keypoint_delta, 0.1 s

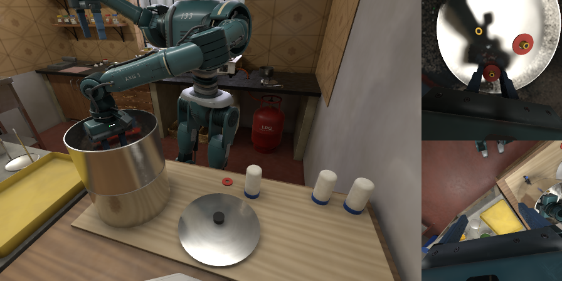R -396 67 791, 0 100 0, 74 0 -67, 110. L -294 371 522, 0 100 -1, -70 -1 -71, 36. Base. Camera 542, -1 53 85, 100 2 0

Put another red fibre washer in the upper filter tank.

R500500500 L500509500504500505496499497 B500500500
